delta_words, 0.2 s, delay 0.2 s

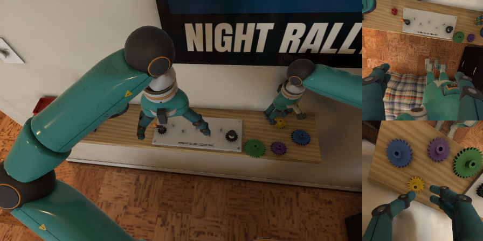R 261 742 446, -1 100 4, -93 0 -37, 28, tips 0 -23 145, 12 22 146, -12 22 146. L -72 469 261, 0 100 0, 100 0 -6, 126, tips 0 75 145, 12 -74 147, -12 -74 147. Camera 1663, -10 85 52, 99 11 0

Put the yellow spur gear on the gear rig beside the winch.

R right 8 down 3 near 2 tipaway 0 open 1t500499500i500500500m500500500 L right 0
